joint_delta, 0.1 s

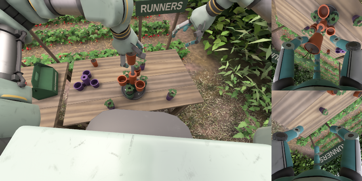R joints 92 44 -75 92 118 -96 35, 606 -200 404, 33 30 -89, 67 60 45, 82, tips 0 -49 147, 42 24 147, -42 24 147. L joints 103 27 -86 123 118 -109 118, 459 58 391, 36 -8 -93, -90 22 -37, 63, tips 0 49 147, 32 -16 149, -30 -15 148. Torso joints 475. Base. Camera 94 3 713, 49 4 -87, 7 -100 0

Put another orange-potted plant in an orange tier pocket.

R501500500500501500500501t500500500i500500500m500500500 L461434455511422512599485t500500500i491502498m508502498 B500500500
